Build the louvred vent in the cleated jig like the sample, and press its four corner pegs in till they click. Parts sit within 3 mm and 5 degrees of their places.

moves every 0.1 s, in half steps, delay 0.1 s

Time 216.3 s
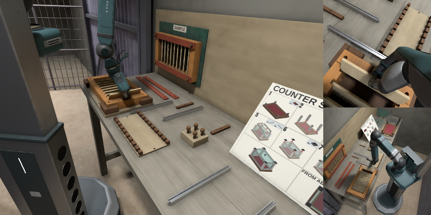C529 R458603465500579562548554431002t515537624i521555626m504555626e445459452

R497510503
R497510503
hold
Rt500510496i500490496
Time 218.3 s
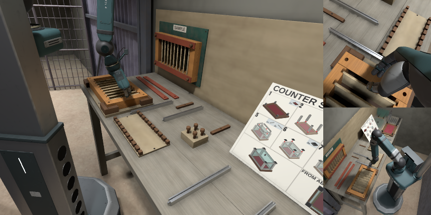C529 R459597464500579562548554431021t515530624i521564625m504570626e442453451

R494444509
R496460509m500498500
R498476508
R499488504
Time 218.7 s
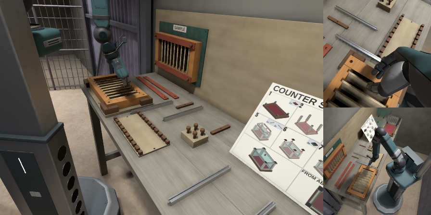C529 R458585465500578562548554431018t515530624i521564625m504564625e433442449

hold
hold
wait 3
Rt500495501i500506501m500496497
Rt499483503i498520503m501485485
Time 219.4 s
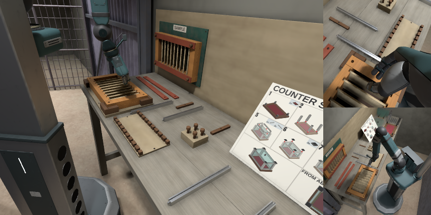C529 R458584466500578562548555431018t515530624i521564625m504564625e432440449

Rt500469502i496532501m502482469
Rt500466498i495533497m502486459
Rt501474496i496522495m501495467
Ri498510497
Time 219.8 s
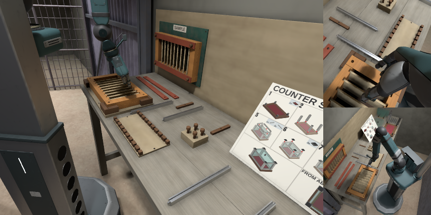C529 R458584466500578562548555431053t515502627i517596627m506544593e432440449

Rm500500493
hold
Rt500506501i500494501
R506502508499494498500t500511501i500489501
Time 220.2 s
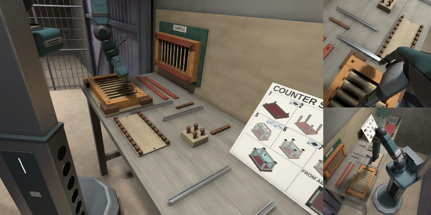C529 R458584466500578562548555431071t516488623i515605624m506543575e432440449

R516506518497486495500t500514500i500487500
R525508531496476493500t500512497i500487493
R531508541494470490500t500511490i500486485
R534510547495466488500t500513483i500489484
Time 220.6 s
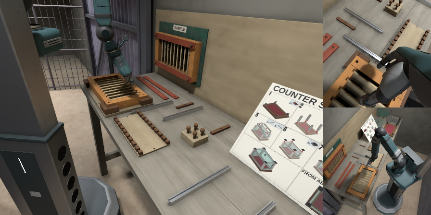C529 R460585469496579561556552436048t516503624i516589623m506543575e433442451

R533510551495464488500i500497492
R533510551493464488500i500498496
R532510553493464488500t499501500i500499500
R530510555493466488500t500503501i501495498m500500498
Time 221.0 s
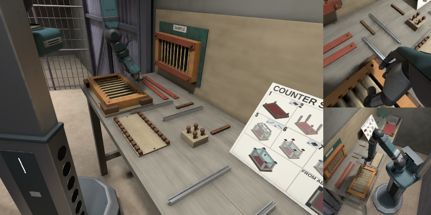C529 R467587479487583555575544451030t516516607i516579609m506543574e434445456

R528510556493466486500t500500499i500500499m500501500
R525510558493464486500m500500501
R525510560493464486500t500499499i500502500m500500501
R525510560493466486500
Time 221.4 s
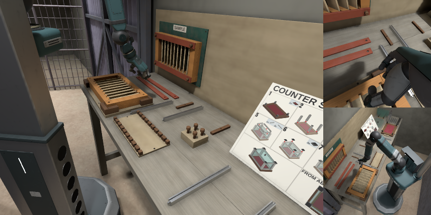C529 R473589490482587546589534471029t516517607i516577607m506544574e435450462

R525510560493466486500
R520510562493466486500
R519510564494466484500
R517512564494466484500
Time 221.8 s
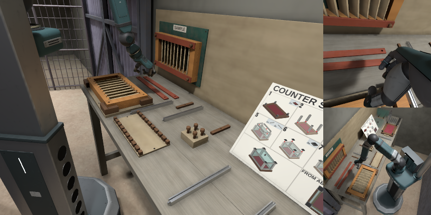C529 R478592503480591536597524493029t516516607i516577607m506544575e436455468

R515510563494466484500
R515510565492466484500
R513510567492466484500
R510510568494466484500
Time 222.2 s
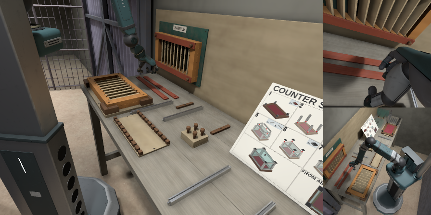C529 R482594516483595526598513517029t516516607i516577607m506544575e436460475

R508510568494468484500
R507510564494470484500
R505510557494472484500
R501506546495478486500
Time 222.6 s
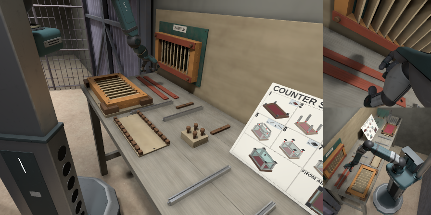C529 R485597529489598517592503539029t516516607i516577607m506544575e434466481

R501504531498486491500
R500502516499494496500
hold
hold
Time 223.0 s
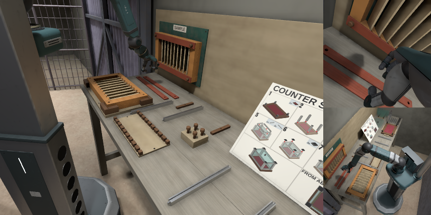C529 R485598536494599513587499550029t516516607i516577607m506544575e434469484

hold
R500520500
R500544500500500500500
R500564502
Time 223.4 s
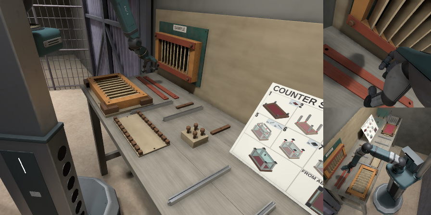C529 R485601536494599514587498550029t516516607i516577607m506544575e434471484

R500572502
R498564500
R499546498
R500524498
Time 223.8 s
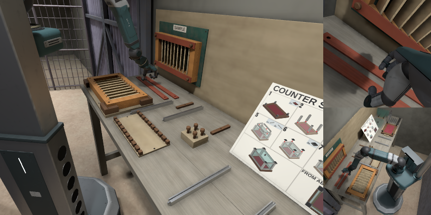C529 R485614536494599513586499550029t516516607i516577607m506544575e436482487

R500508500
hold
hold
R500516498498500501500
R502532499497500503500
